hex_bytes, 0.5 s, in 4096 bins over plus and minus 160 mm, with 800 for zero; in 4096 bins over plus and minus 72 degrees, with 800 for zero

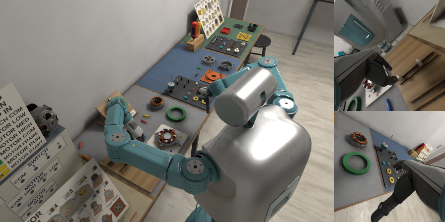R 203 939 979, 0 100 0, -25 0 97, 96, tips 15 -32 111, 21 125 112, 4 125 112. L -151 979 736, 1 100 0, -85 1 52, 13, tips 15 -27 125, 15 -67 125, 6 -44 74. Base. Camera 1062, 0 71 70, 100 0 0

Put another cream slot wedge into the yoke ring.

8008008008008008000008008008008008008008008008007FC8138A78007FF777DF5800800800800800800800800800800800800
